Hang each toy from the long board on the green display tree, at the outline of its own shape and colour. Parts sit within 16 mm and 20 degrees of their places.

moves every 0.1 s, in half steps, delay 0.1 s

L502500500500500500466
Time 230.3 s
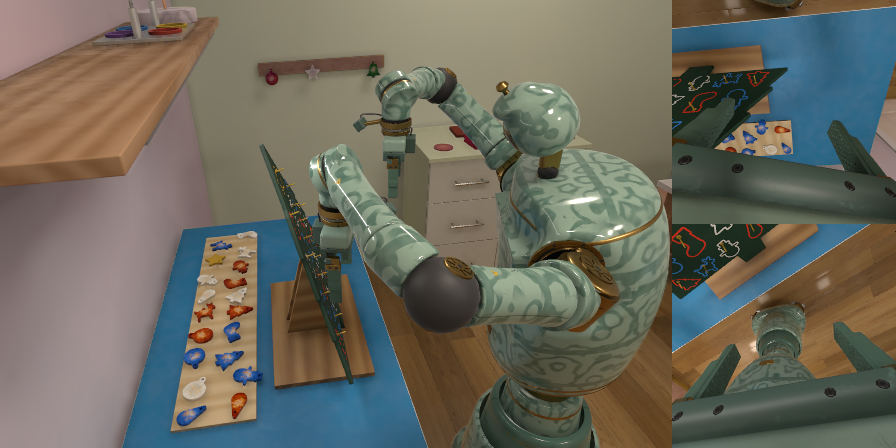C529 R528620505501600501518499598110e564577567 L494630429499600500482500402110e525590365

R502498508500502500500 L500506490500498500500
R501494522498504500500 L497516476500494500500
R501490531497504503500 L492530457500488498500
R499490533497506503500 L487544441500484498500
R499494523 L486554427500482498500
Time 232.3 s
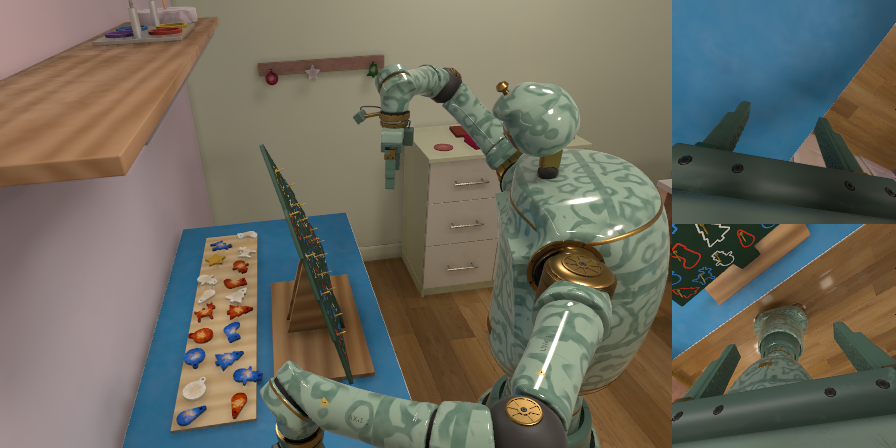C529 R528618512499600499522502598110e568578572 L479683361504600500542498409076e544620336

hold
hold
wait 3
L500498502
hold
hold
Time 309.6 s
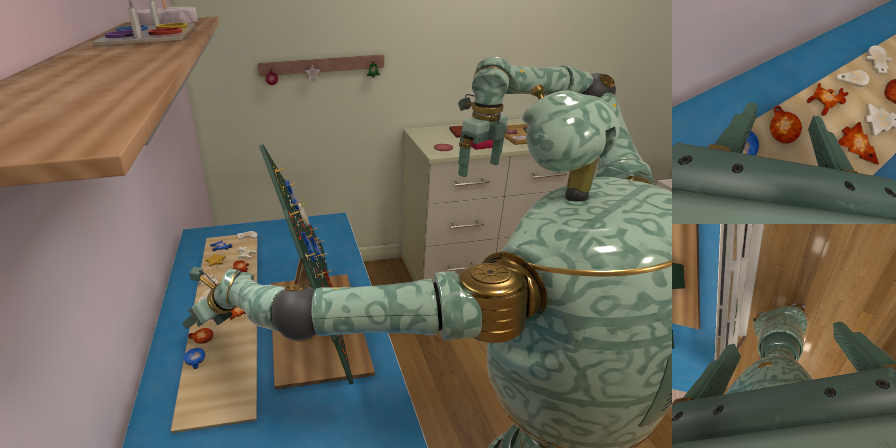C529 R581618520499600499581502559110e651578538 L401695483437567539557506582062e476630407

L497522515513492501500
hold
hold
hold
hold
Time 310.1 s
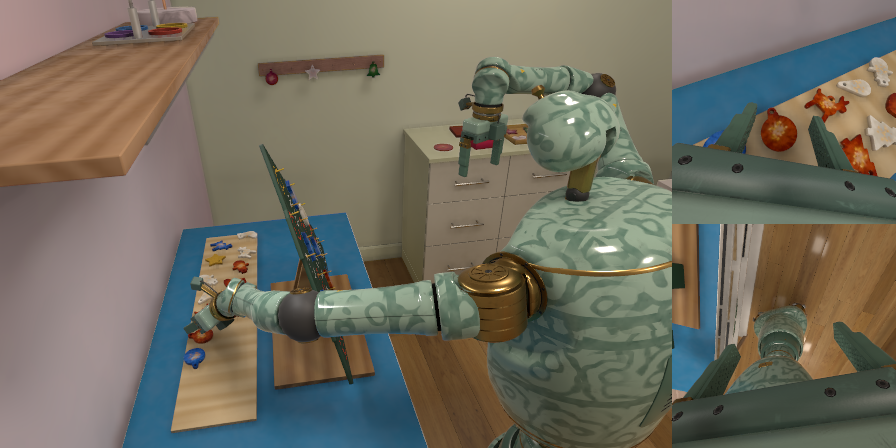C529 R581618520499600499581502559110e651578538 L399699486435564540552500585062e477635411

L502500502
L502500502
L502500502
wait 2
L502524500
L502548500
L500548500
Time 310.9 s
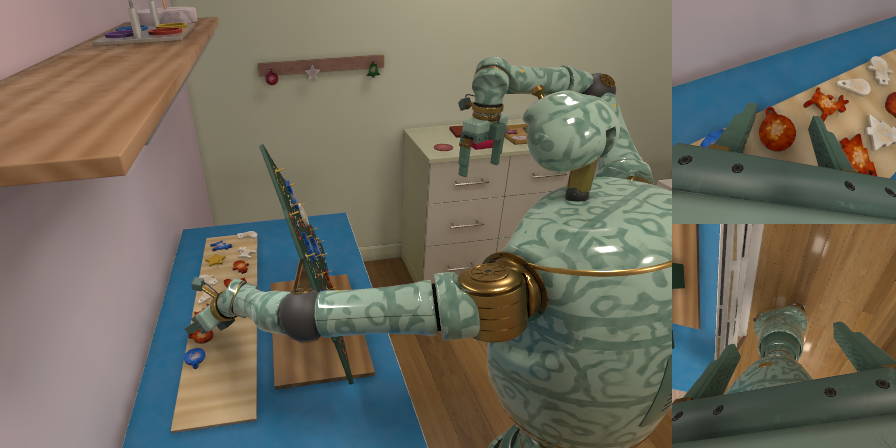C529 R581618519499600499581502559110e651578538 L400701486435564540552500585062e478637413

L500532500
L502516498
L502506498500500500460
L500502498500500500460
L500502500500500500460
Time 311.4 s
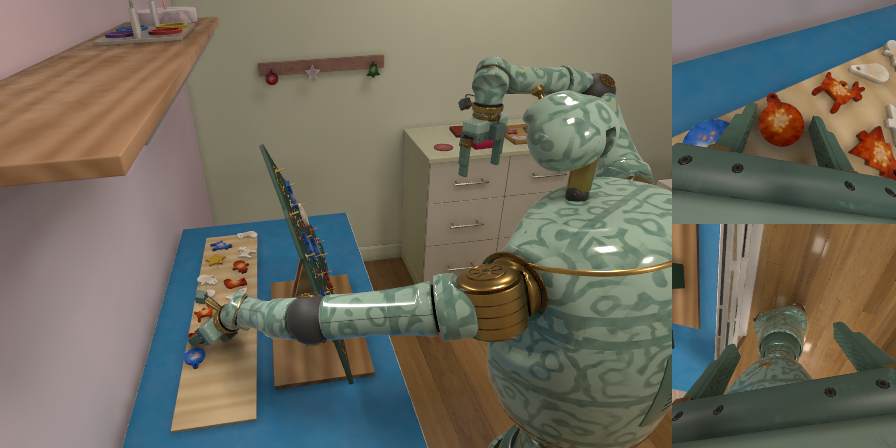C529 R581618520499600499581502559110e651578538 L400709486435564540553500585058e480642416

L500502500500500500490
L500502500500500500490
L500502500500500500490
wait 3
L500486500
L502466498502500502500
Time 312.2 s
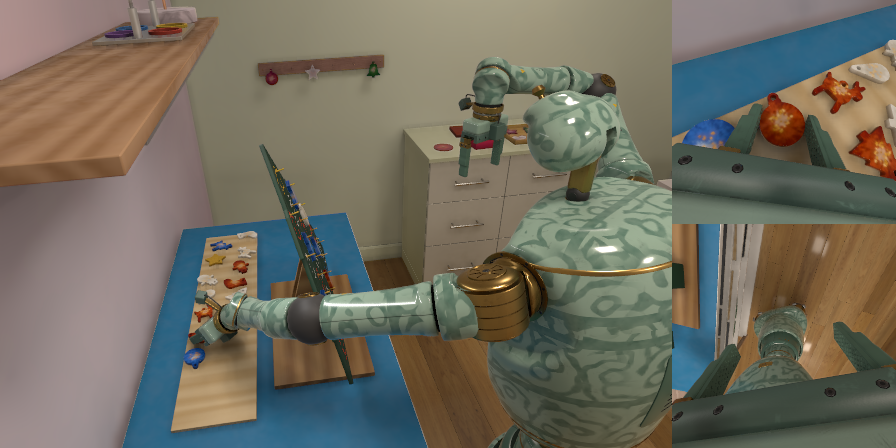C529 R581618520499600499581502559110e651578538 L400709486435564540552500585051e480642417

L501434496507502511500
L503410493511504520500
L504396489514506528500
L507394484516504533500
L510390479516502533500e496482427
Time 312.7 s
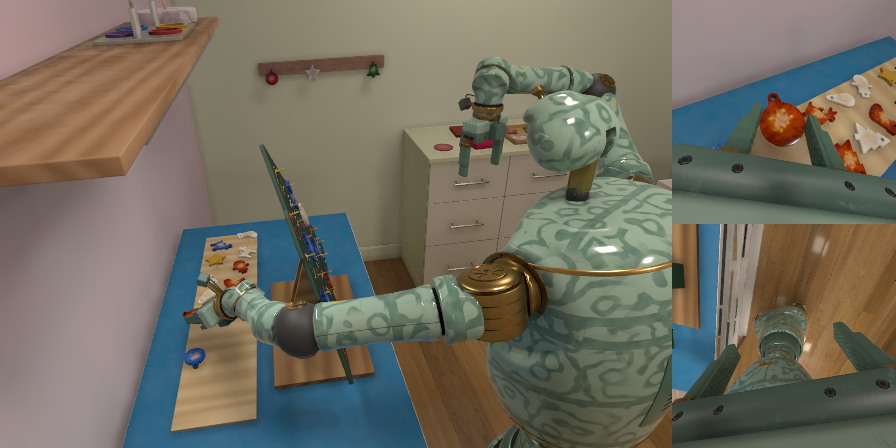C529 R581618520499600499581502559110e651578538 L400688484427549547555502584051e476636403

L511386477515500530500e498476437
L515386474512498526500
L518388469510498525500
L519392467507496523500
L521392467507494521500
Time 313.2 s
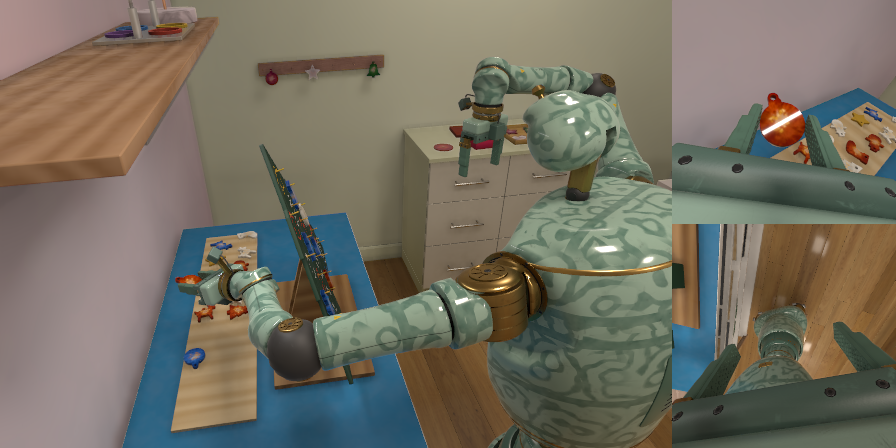C529 R581618520499600499581502559110e651578538 L404658477417523550553506585051e476630385

L524392468504494520500
L525394466504494518500
L529396465504494518500
L533396466502492520500
L538396469500492520500
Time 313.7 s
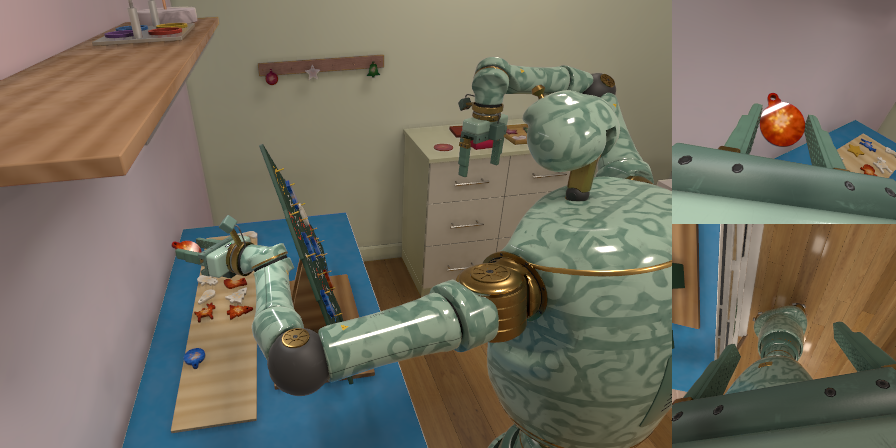C529 R581618520499600499581502559110e651578538 L411632468412508546547511588051e478624373

L543396472498494521500
L548400475499494523500
L555404480499494525500
L565408488499494525500
L575414496500494527500e497484505
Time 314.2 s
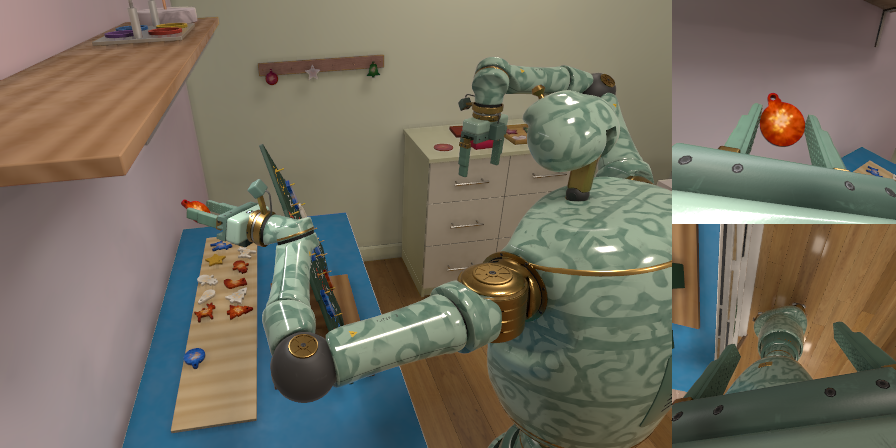C529 R581618519499600499581502559110e651578538 L425603460409487540537520591051e480621367

L585426506498496529500
L594438516498496529500
L600456525498496527500
L603474532498496527500
L604498534495496526500
